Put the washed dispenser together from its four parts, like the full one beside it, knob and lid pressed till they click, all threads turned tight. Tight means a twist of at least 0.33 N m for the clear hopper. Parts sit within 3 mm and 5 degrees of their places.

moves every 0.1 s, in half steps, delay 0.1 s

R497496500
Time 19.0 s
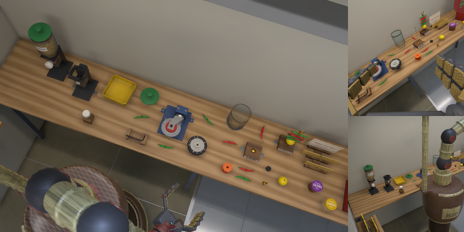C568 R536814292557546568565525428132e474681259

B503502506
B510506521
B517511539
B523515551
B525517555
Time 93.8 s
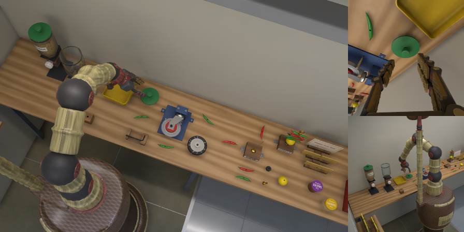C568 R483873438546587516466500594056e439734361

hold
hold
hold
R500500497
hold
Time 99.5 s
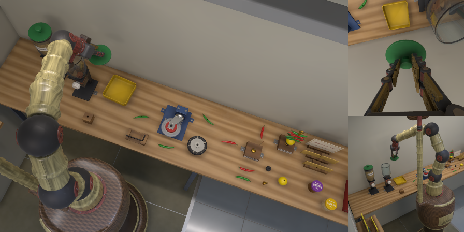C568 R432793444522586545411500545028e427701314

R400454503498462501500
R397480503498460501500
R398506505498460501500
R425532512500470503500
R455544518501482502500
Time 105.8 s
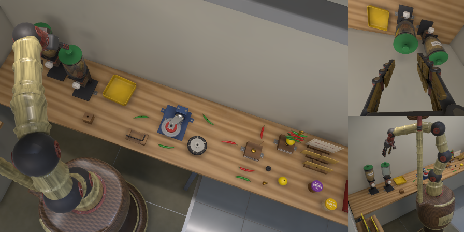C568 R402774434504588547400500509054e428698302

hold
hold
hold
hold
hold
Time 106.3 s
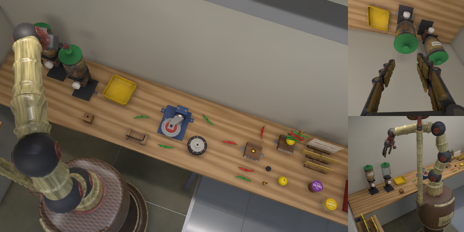C568 R403774434504588547400500509054e428698302

hold
hold
hold
hold
hold
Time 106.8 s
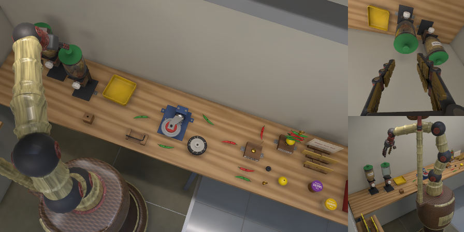C568 R403774434504588547400500509054e428698302

done
